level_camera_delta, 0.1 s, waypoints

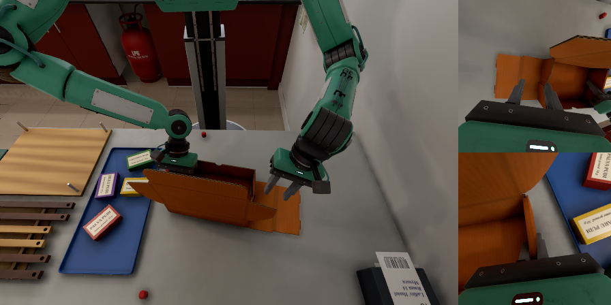R -165 594 289, -11 83 -54, -98 0 20, 9. L 123 499 233, -30 93 -19, -94 -26 22, 42. Base. Camera 619, 0 81 58, 100 0 0

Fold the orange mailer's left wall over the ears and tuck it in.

R498504498498499501491 L550510490530506515500 B500500500
